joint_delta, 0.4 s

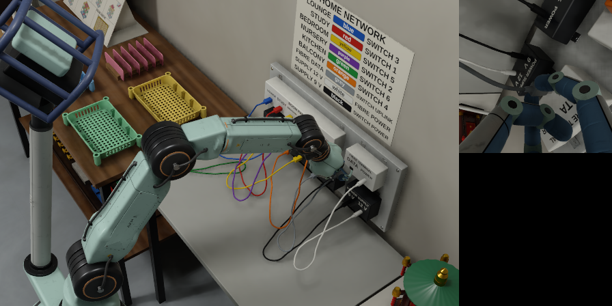R joints 12 17 78 12 42 -16, 644 -110 230, 53 -2 -85, 85 -4 53, 19, tips 0 28 102, 12 1 143, -13 2 144. Torso joints 114. Base. Camera -269 -919 1465, 40 59 -70, 83 -56 1

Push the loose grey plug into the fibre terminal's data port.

R488507492463480528498t500500500i477497487m524496486 B500500500
